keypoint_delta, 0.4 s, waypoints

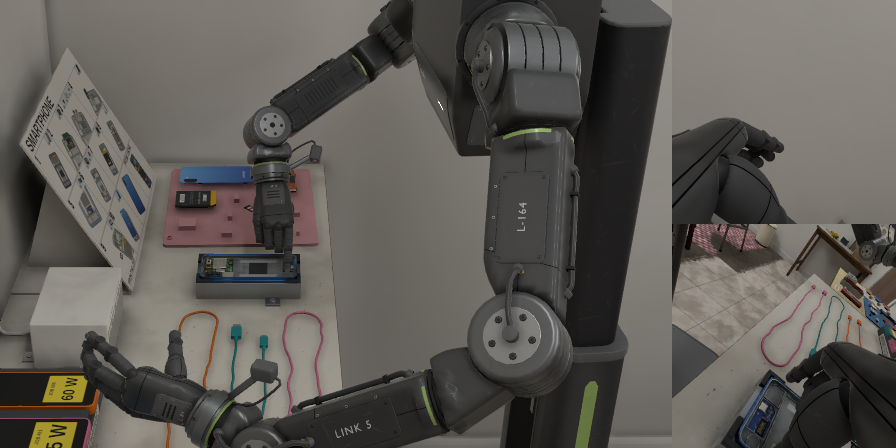R -53 914 1575, 9 100 0, 8 0 -100, 56, tips 13 -7 104, 13 85 105, 6 36 63, -9 34 56, -18 33 50. L -204 722 1040, -43 -17 89, 86 23 46, 81, tips 13 10 103, 18 -89 104, 3 -89 105, -11 -90 102, -24 -88 86. Base. Camera 971, 1 48 88, 100 -3 0

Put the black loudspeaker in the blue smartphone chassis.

R499495506504500503498500494t500498499i500501500m500500500r500500500l499500500 L499500500501501500501500500 B500500500
